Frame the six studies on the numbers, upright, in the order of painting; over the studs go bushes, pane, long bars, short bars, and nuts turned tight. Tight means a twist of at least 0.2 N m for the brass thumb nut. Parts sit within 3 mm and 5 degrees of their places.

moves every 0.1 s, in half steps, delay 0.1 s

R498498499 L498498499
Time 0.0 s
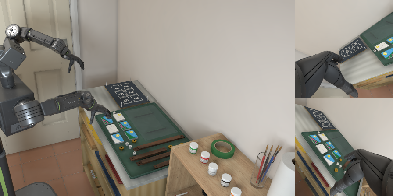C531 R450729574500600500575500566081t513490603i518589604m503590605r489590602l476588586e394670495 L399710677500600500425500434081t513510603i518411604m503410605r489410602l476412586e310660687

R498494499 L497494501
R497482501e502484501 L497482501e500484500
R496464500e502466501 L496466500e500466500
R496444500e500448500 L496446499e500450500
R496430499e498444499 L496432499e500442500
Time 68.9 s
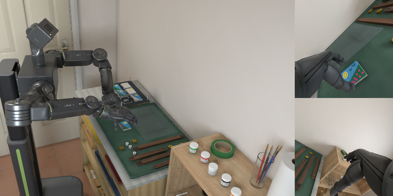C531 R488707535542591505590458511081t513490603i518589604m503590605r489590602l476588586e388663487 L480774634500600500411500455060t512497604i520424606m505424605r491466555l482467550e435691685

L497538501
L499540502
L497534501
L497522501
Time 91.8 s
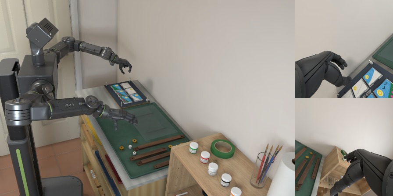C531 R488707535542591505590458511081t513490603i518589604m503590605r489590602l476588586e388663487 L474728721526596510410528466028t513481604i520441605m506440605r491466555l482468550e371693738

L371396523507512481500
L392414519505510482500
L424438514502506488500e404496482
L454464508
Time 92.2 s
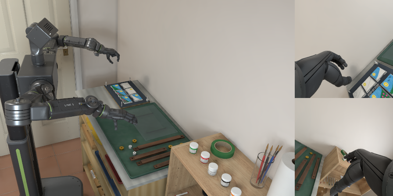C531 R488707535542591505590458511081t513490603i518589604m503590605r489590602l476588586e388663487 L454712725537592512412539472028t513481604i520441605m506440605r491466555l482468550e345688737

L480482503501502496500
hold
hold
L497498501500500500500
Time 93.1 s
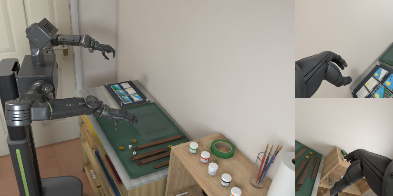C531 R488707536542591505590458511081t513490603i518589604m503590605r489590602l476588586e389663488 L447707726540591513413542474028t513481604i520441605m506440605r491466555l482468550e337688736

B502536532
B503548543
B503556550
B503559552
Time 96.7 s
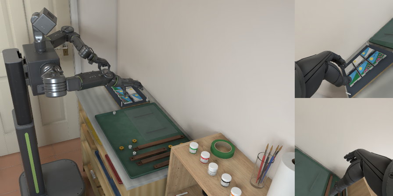C531 R492707613539591515584458534081t513490603i518589604m503590605r489590602l476588586e408663541 L439737720517598507410519461028t513481604i520441605m506440605r491466555l482468550e370684772

L544562356494508515500e653464387
L557562357495508513500e637494383
L562562357495508513500e621524381
L564566355493510512500e606528374
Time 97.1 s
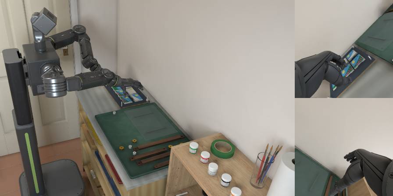C531 R492707613539591515584458534081t513490603i518589604m503590605r489590602l476588586e408663541 L446746701510599505407511464028t513481604i520441605m506440605r491466555l482468550e389680759

L563574357492510514500e595532365
L561586363493510512500e581548366
L551600383494508510500e556584389
L540606408495506507500e532614416
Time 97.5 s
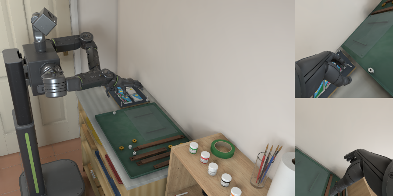C531 R492707613539591516584458534081t513490603i518589604m503590605r489590602l476588586e408663541 L457761676502600502405502469028t513481604i520441605m506440605r491466555l482468550e407688734

L523590445e510612452
L511564472497504501500e498588478
L504534491e497546490
Le496524499
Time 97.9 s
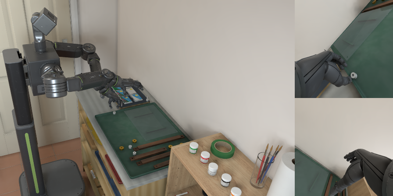C531 R492707613539591516584458534081t513490603i518589604m503590605r489590602l476588586e408663541 L461773669500600500404500471028t513481604i520441605m506440605r491466555l482468550e409702728

L497504501
hold
hold
hold
hold
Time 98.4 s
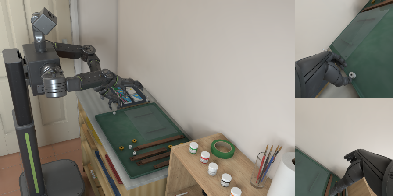C531 R492707613539591516584458534081t513490603i518589604m503590605r489590602l476588586e408663541 L461773669500600500404500471028t513481604i520441605m506440605r491466555l482468550e408704728

hold
L497498503
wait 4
L498508499
L499516497e495528496
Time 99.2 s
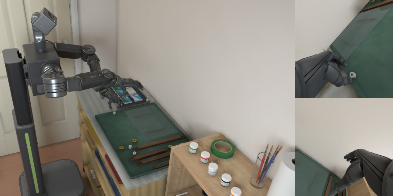C531 R492707613539591516584458534081t513490603i518589604m503590605r489590602l476588586e408663541 L461773669500600500404500471028t513481604i520441605m506440605r491466555l482468550e408704728

L499530497e491546495
L498538499e487558495
L496540500e487554495
L496534500e487548495
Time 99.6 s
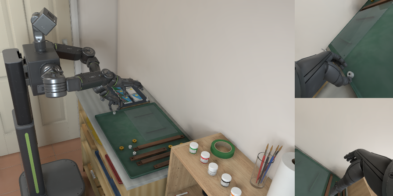C531 R492707613539591516584458534081t513490603i518589604m503590605r489590602l476588586e408663541 L461777669500600500404500471028t513481604i520441605m506440605r491466555l482468550e407709728

L496522500
hold
hold
hold
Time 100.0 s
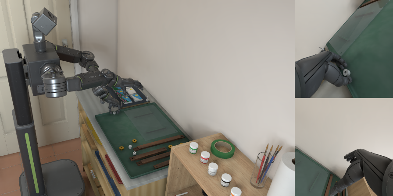C531 R492707613539591516584458534081t513490603i518589604m503590605r489590602l476588586e408663541 L461782669500600500404500471028t513481604i520441605m506440605r491466555l482468550e405715727

hold
Lt500495500i500504500m500506500
hold
Lt500495500i500505500m500506500
Lt500496500i500505500m500506500
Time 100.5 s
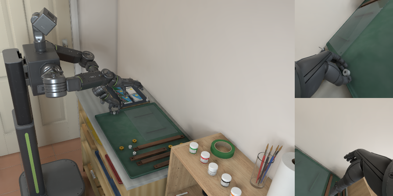C531 R492707613539591516584458534081t513490603i518589604m503590605r489590602l476588586e408663541 L461782669500600500404500471020t513477604i520444605m506445606r491466555l482468550e405715727

Lt500496500i500505500m500506500
Lt500496500i500505500m500506500
Lt500501500i500505500m500501499
Li500505500
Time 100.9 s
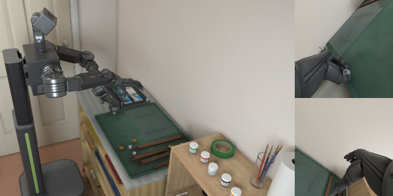C531 R492707613539591516584458534081t513490603i518589604m503590605r489590602l476588586e408663541 L461782669500600500404500471013t513475605i520449605m506449606r491466555l482468550e405715727

Lt500496499i500501500m499503499
Lt501489498i499501499m499506499r500500499
Lr500500497l501499498
Lt501489498i499503499m500505498
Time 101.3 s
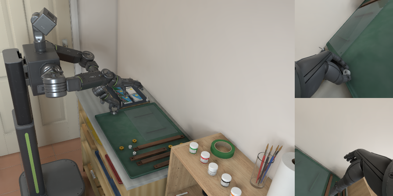C531 R492707613539591516584458534081t513490603i518589604m503590605r489590602l476588586e408663541 L461782669500600500404500471011t513474605i520450606m505451606r491466555l482468550e405715727

L497496501t500490497i499505498m500506497
L497488501r500500498l501500498
L499466504500498500500t499491497r500500498e506474507
L501436509e515436510
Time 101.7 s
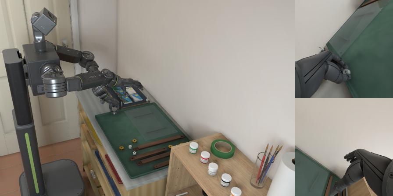C531 R492707613539591516584458534081t513490603i518589604m503590605r489590602l476588586e408663541 L461781669500600500404500471010t513474605i520451605m505451606r491466552l483467547e406714728

L504416534500496500500i500503499r500500498l500500498e516402525
L511410571500494500500e501398552
L516424613500490500500t499489497i500504499r500500498l500500498e481416576
L522448648500486500500t500488496m500506497r500499498l500499499e462444593
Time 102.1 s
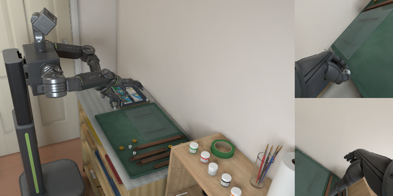C531 R492707613539591516584458534081t513490603i518589604m503590605r489590602l476588586e408663541 L462769675500600500405500469011t513474605i520451605m505451606r492466550l482467545e406700735

L525472668500484500500t500487496i499505499m500507497l500499499
L528488678500484500500l500499499
L529494680500484500500r500499499
L529496680500484500500m499508496l500499499
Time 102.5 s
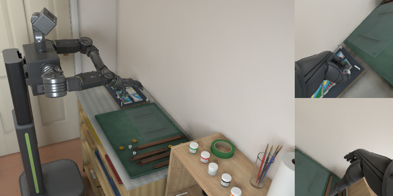C531 R492707613539591516584458534081t513490603i518589604m503590605r489590602l476588586e408663541 L466764697500600500407500462010t513473604i520451605m506451606r492465548l482466544e400696746

L529498682500482500500
L529500682500482500500
L528500684500482500500
L528500684503484499500e466500532
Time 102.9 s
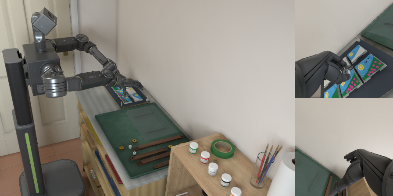C531 R492707613539591516584458534081t513490603i518589604m503590605r489590602l476588586e408663541 L471764729499600499412499453010t513473604i520451606m505451605r492464547l482465543e389696759

L529498682503484499500e479502520
L529498682503484499500e490504509
L529498676501484498500
L525502668501484498500
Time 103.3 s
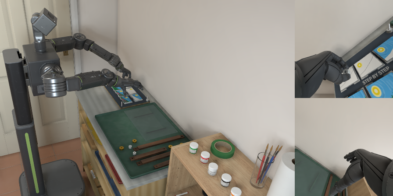C531 R492707613539591516584458534081t513490603i518589604m503590605r489590602l476588586e407663541 L476764758499600500416499445010t513473604i520451606m505451605r492464547l482465543e386696762

L521512641501486498500
L515522600
L508526559503494499500
L503520527
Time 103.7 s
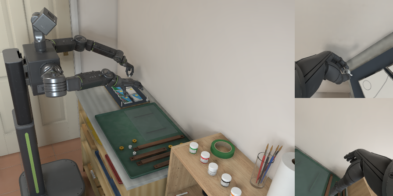C531 R492707613539591516584458534081t513490603i518589604m503590605r489590602l476588586e407663541 L480766779500600499420499440010t513473604i520451606m505451605r492464547l482465543e389701759

L499510508
hold
Lt499488497i499505498r500499499
hold
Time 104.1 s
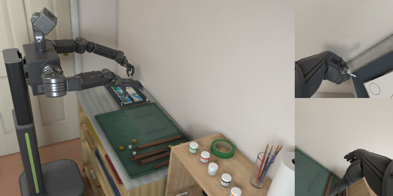C531 R492707613539591516584458534081t513490603i518589604m503590605r489590602l476588586e407663541 L480768781500600500421500439010t513473604i520451606m505451605r492464547l482465543e389702758

hold
hold
hold
L497498497
hold
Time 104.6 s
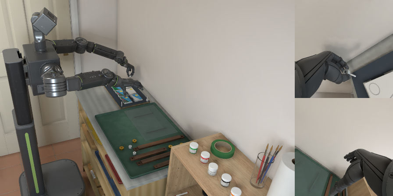C531 R492707613539591516584458534081t513490603i518589604m503590605r489590602l476588586e407663541 L480768781500600500421500439010t513474605i520451605m505451605r492464547l482465543e389702758

hold
hold
L497502501
L497506501
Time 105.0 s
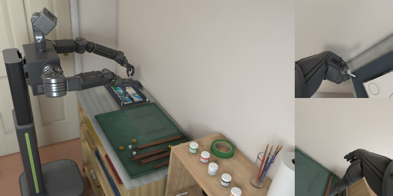C531 R492707613539591516584458534081t513490603i518589604m503590605r489590602l476588586e407663541 L480768781500600500421500439010t513474605i520451605m505451605r492464547l482465543e389702758

L498512499
L498514499
hold
hold
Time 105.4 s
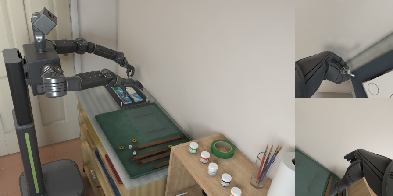C531 R492707613539591516584458534081t513490603i518589604m503590605r489590602l476588586e407663541 L480771781500600500421500439010t513474605i520451605m505451605r492464547l482465543e390703757

hold
hold
L496516500
L496534500
L496546500
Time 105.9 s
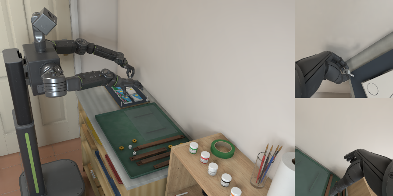C531 R492707613539591516584458534081t513490603i518589604m503590605r489590602l476588586e407663541 L480772781500600500421500439010t513474605i520451605m505451605r492464547l482465543e390704757

L496546499
L497534501
L496522499
hold
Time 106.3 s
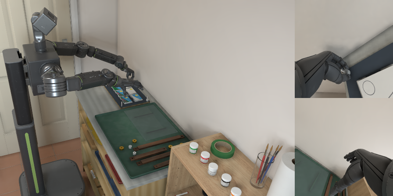C531 R492707613539591516584458534081t513490603i518589604m503590605r489590602l476588586e407663541 L480779781500600500421500439010t513474605i520451605m505451605r492464547l482465543e392709753

hold
hold
hold
hold
Ri501500500r500493501l500499501
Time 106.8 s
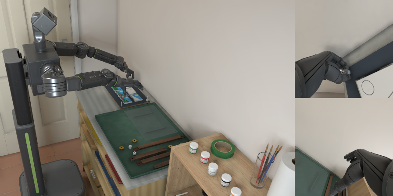C531 R492707613539591516584458534081t513490603i518589604m503590605r489590602l476588586e407663541 L480779781500600500421500439010t513474605i520451605m505451605r492464547l482465543e392709753

Rm501500500r500468497l501483506
Ri502500500m502500500r501447476l505456499
Rr502454458l506447476
Rr501476461l504464460
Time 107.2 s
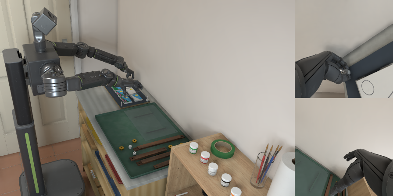C531 R492707613539591516584458534081t513490603i520589604m505590605r491538581l481545585e407663541 L480779781500600500421500439010t513474605i520451605m505451605r492464547l482465543e392709753

Rr500496478l502487468
Rr500500494l500500485
Rr501500498l500501496
R496502499500498500500t500505501i500492501m500494500r501500496l500501497 Lt500494498i499502499m500504498
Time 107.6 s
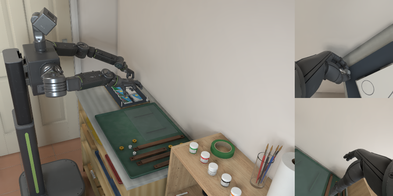C531 R492707613539591516584458534081t513489603i520589604m505590605r491534559l482532552e407663541 L480779781500600500421500439010t512474605i520451605m505451605r492464547l482465543e392709753

R498510495499494502500t500511501i500486501m500489500 Lt501500500i500501500m500501500
R498534482495482507500t500511501i500486501m500488500 L497494501t500501500i500499500m500499500
R499568463492464516500t500513500i500489500m500488500 L497484501t500501500i500498500m500498500
R501596447488450521500t500512500i500489500m500488500 L496464500t499502500i500497500m500497500
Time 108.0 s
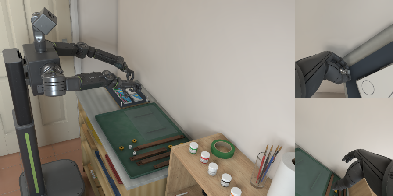C531 R492712611534592517583462541061t513502605i520573606m505577605r492534555l482533550e407660542 L480779781500600500421500439014t513476605i520450605m505450606r492464547l482465543e392709753

R505610436486440520500t500512500i500489500m500488500e570368615 L496438500t500502500i500497500m500497500e489458524
R508616435484436520500t500512500i500490500m500488500e609398630 L491418501t500507500i500492500m500491500r500501503l500501503e479444537
R505628436479428522500t500510500i500495500m500495500 L471408502501500496500t500505500e460436555
R498644433474422524500t500503500i500496500m500495500 L447402505505502493500t500503499r500502506l501502505e427428573
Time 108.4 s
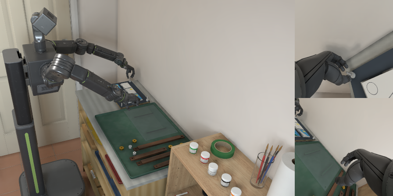C531 R493730600518597517567475569033t513516605i520561606m505563605r492534555l482533550e419643559 L479768781500600501421501439026t513481605i520443605m505442606r492464549l481466545e388701759

R496662428472420523500t500503500m500497500 L410396506507504488500r500500503l500500503
R491672428471424519500t500505499i500495499m500496499 L378390507510506485500i500499500r500499503
R492674437473436513500t501518495i499490497m500491497r500500498l500500498 L356388507511506483500r500500502l500500501
R491660450479452509500t500501500i500501500m500499500r499500500l501500500 L347386508512506481500l500500501
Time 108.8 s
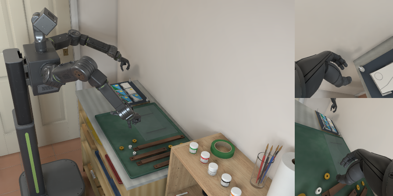C531 R493756589502600506534493594021t513523603i520556605m505558604r492534555l482533550e439657566 L464752782508599506420510441028t513481604i520441605m505440606r492465553l481466548e368690773

R493622467485472505500t500496501m500502501r500500501 L344388509512506481500r500502502l501501502
R494578483493486502500r500500501l500500501 L344388511512506481500r500501502
R496538494 L344388511512506481500
Rt500498500 L344388511513506482500
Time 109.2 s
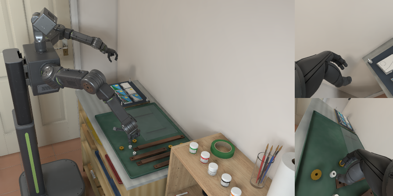C531 R493773585499600500522500598027t513520604i520559605m505560605r492534555l482533550e445671567 L441734784519597513420523445028t513481604i520441605m505440606r492466555l482467550e339686780

L346386510513506482500
L348390510513506482500
L355394509511506483500
L369406507511504483500
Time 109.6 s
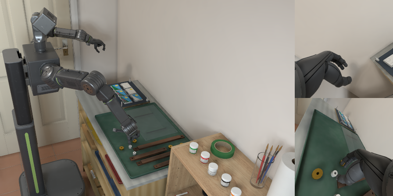C531 R492773585500600500522500598028t513519604i520560605m505560605r492534555l482533550e446671567 L420719786529594519421534449028t513481604i520441605m505440606r492466556l482467550e317688777

L399428506507504488500e399532451
L432454504505502491500e436528465
L464476503
hold
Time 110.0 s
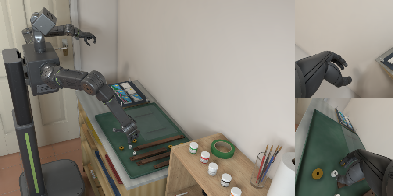C531 R492773585500600500522500598028t513519604i520560605m505560605r492534555l482533550e446671567 L405707786536591522423542452028t513481604i520441605m505440606r492466556l482467550e297693769

hold
hold
hold
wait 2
R499500497
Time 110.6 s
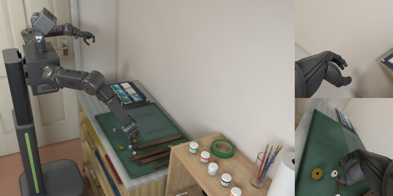C531 R493773585500600500522500598028t513519604i520560605m505560605r492534555l482533550e446671567 L404707787536591522423542452028t513481604i520441605m505440606r492466556l482467550e296694768

R501500498
hold
hold
R498498499
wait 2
R494508498
R491518496500502500500e506512502
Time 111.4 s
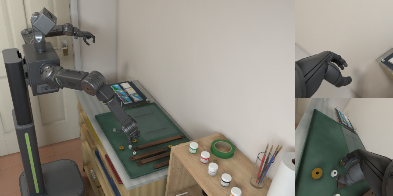C531 R493773585500600500522500598028t513519604i520560605m505560605r492534555l482533550e446671567 L404707787536591522423542452028t513481604i520441605m505440606r492466556l482467550e296694768

R491532496
R494540498
R496540499
R498534499
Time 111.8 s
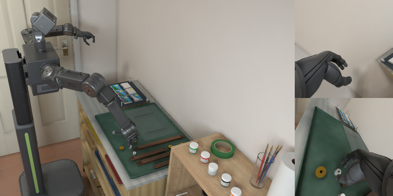C531 R492779585500600500523500597028t513519604i520560605m505560605r492534555l482533550e447676567 L404707787536591522423542452028t513481604i520441605m505440606r492466556l482467550e296694768

R498522499
hold
hold
hold
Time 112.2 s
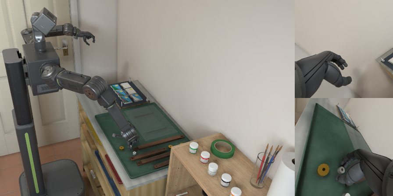C531 R492782585500600500523500597028t513519604i520560605m505560605r492534555l482533550e447678567 L404707787536591522423542452028t513481604i520441605m505440606r492466556l482467550e296694768

hold
Rt500505500i500495500m500495500
hold
Ri500494500m500495500
Rt500504500i500494500m500495500
Ri500494500m500495500
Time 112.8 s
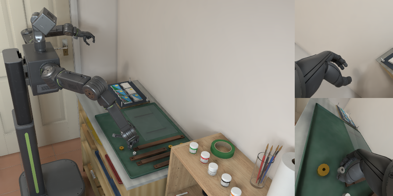C531 R492782585500600500523500597018t513524604i520554606m505555605r492534555l482533550e447678567 L404707787536591522423542452028t513481604i520441605m505440606r492466556l482467550e296694768

Rt500503500i500494500m500495500
Rt500499500i500497500m500495500
Ri500499499m500497500
Rt500506499i499497499m500499499
